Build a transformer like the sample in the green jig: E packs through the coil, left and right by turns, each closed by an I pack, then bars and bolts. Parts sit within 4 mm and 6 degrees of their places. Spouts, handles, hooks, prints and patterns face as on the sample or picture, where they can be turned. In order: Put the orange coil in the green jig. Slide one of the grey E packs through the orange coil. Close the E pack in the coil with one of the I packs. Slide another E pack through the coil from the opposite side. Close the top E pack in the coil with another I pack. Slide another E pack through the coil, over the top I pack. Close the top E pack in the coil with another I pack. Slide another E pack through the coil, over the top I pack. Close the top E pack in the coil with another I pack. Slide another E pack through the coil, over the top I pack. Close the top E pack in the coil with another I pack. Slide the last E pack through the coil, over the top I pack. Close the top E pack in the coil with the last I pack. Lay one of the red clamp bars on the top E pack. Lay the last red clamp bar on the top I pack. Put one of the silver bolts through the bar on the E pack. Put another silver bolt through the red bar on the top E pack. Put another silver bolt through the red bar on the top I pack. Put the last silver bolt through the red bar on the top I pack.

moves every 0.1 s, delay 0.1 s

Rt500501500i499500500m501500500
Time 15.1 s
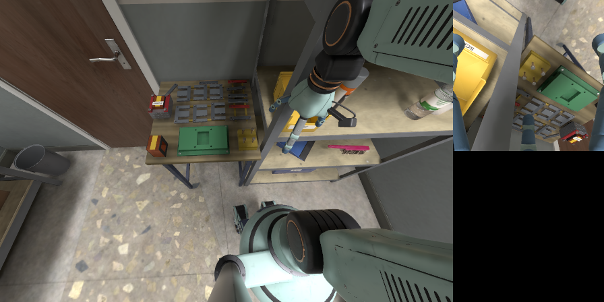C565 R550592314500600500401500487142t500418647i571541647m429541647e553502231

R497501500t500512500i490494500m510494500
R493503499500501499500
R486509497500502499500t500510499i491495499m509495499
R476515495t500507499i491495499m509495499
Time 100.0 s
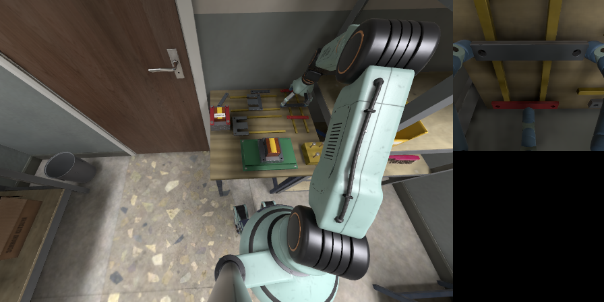C565 R592655399499598519412491546121t500430646i560537646m444532647e571544319

Rt500508502i490491502m506496502
Rt500509502i491493502
R500499500t500513501i489491501m508495500
R500494500i490489501
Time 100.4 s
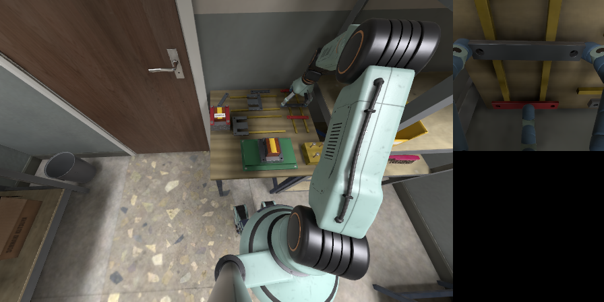C565 R592655399500598519412491546116t500428647i558536648m449529649e571544319

R500488500i491488501
R497483497499498500500t500510501i491486501m502499500
R492480493499494500500
R484479487500489500500
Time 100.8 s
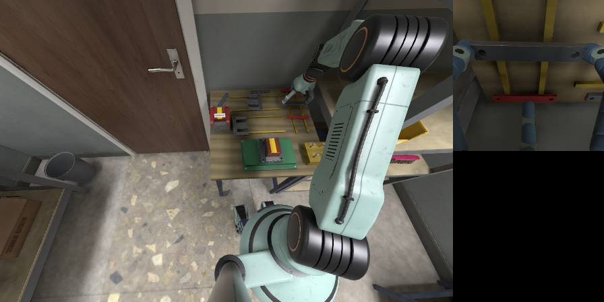C565 R592650399499598518411491545111t500431647i557537647m454526648e570542317

R478479482500485500500
R474482478499483500500i491485501
R472485476499482500500
R471487476500481500500
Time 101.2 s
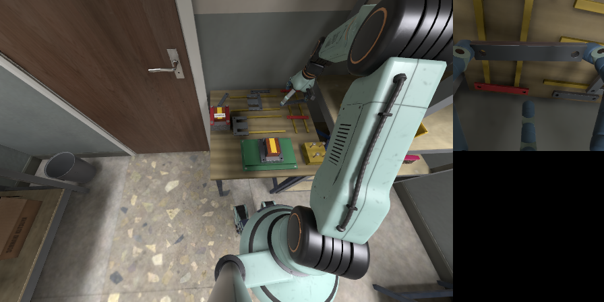C565 R583642391496598518404491526111t500430647i558536647m455526648e566532310

R470489475499481500500
R470490474499482500500
R469491474499482500500
R468492473499482500500
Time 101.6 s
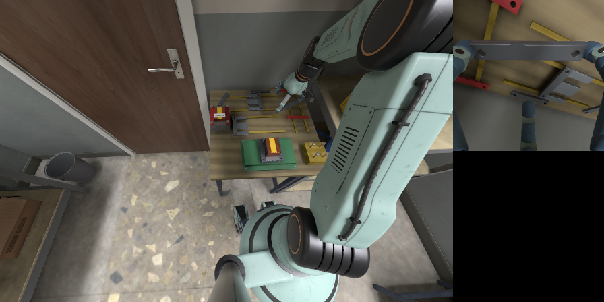C565 R570637380492598516400492498111t500430647i559536647m455526648e561523302

R466493472499481501500
R465493471499482501500
R465494470500482500500
R465496469500482500500
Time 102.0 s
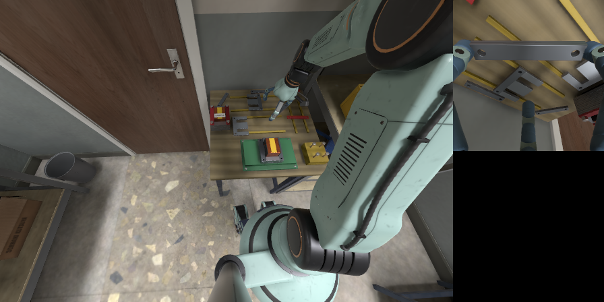C565 R555634368488598512405492471111t500430647i559536647m455526648e555517293

R464497467499481500500
R466499465499481500500
R469501464499482500500
R473504462499482501500
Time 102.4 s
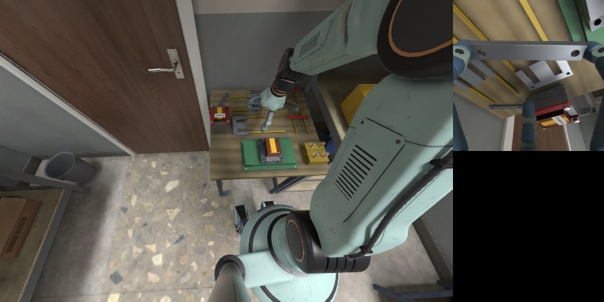C565 R539633354485599509416492446111t500430647i559536647m455526648e551512285

R477506461499482501500t499510501i491485501
R482508460500482500500
R487509460500482500500
R493510461499483500500
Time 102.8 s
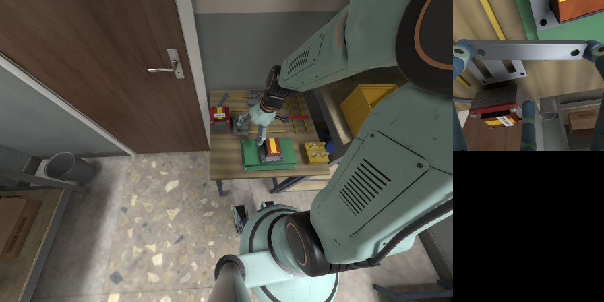C565 R530635339483599505431492428112t500430647i559535647m455526648e548508277

R497511464499484500500
R499509474499489500500
R500506484499493500500
R500502492
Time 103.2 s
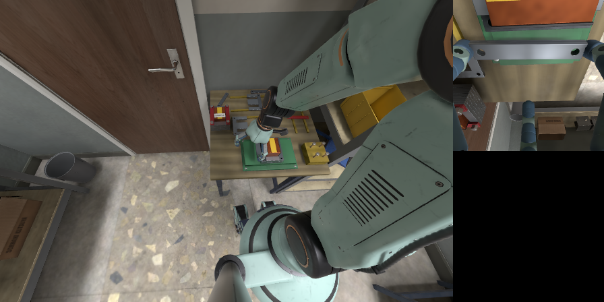C565 R527640322483599500452492412112t500429647i560534647m455526648e548507273

R500500498500499500500
hold
hold
R505502500
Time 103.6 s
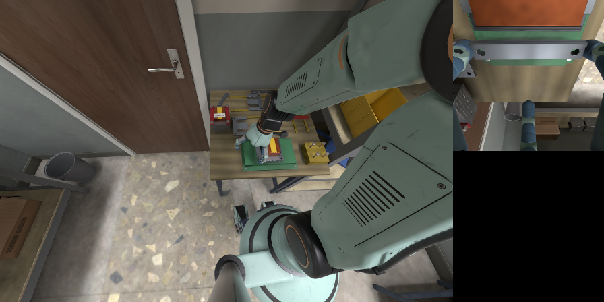C565 R527641320483599499455491411112t500429647i560534647m455526648e548507273

R510504500
R512505501
R511505501500501499500
R507505500
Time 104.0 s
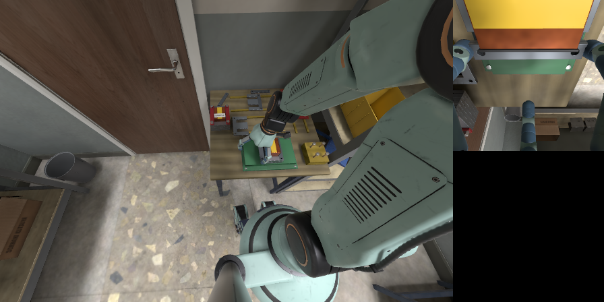C565 R531643320483599499455491411112t500429647i560534647m455526648e549507274

R503504499
R501502500
hold
hold
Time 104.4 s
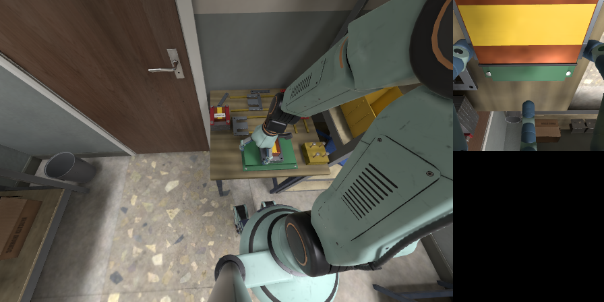C565 R532644320483599499454492411112t500429646i560534647m455526648e549508276

R500500500500500501500t499508501i491491501
Rt500503501i497497501
Rt500499500i501500500m499501500
R500499500t500497500i503501500m497502500
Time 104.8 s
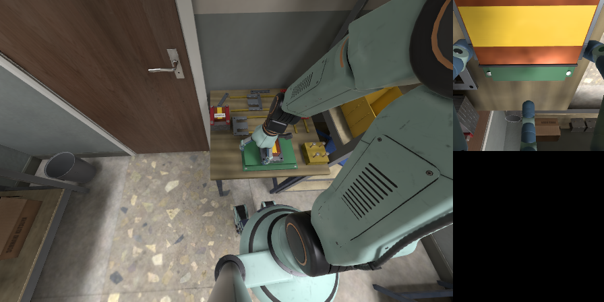C565 R532644320483598499454491411113t500429646i560535647m455526648e549508276

R500494500t500495499i505502500m495503500
R500487500499499499500t500489500i511506500m479512500
R499481502498496498500t500492500i509505500m480512499
R499478504496492496500t500497500i503502500m485509498
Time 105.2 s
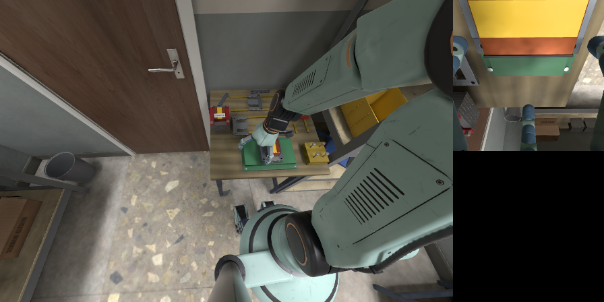C565 R532640320484599498456491411137t500419646i570540647m442534650e549507273

R499480509495489494500i498499500
R498483513494487493500t500502500m497501498
R497489517494485492500i499499500m498501499
R495495520494485491500
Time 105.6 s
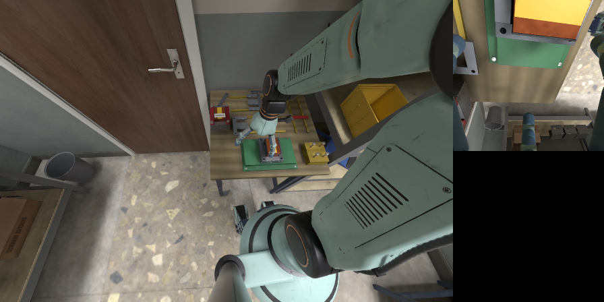C565 R532632324494599489470487405142t500419646i569540647m432539647e549506272

R494502522494485491500
R494507524495485491500
R494510524496485491500
R493511524497485490500
